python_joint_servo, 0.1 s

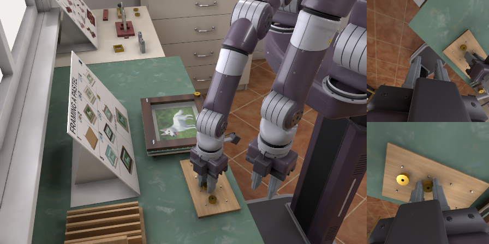R joints -46 69 22 54 0 34 12, 402 166 26, 1 1 -100, 56 -83 0, 22. L joints 28 5 54 102 1 18 6, 316 325 170, 0 0 -100, 58 -82 0, 30. Torso joints 808. Base. Camera 620 822 792, -17 -77 -62, -98 21 1
right.servo_j([-0.804, 1.196, 0.392, 0.944, 0.000, 0.600, 0.213])
right.gripper.move(0.022)
left.servo_j([0.491, 0.092, 0.947, 1.780, 0.014, 0.321, 0.110])
left.gripper.move(0.030)
torso.move(0.808)
base.move(0.000, 0.000, 0.000)

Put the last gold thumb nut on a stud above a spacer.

right.servo_j([-0.799, 1.143, 0.401, 0.981, 0.001, 0.608, 0.200])
right.gripper.move(0.000)
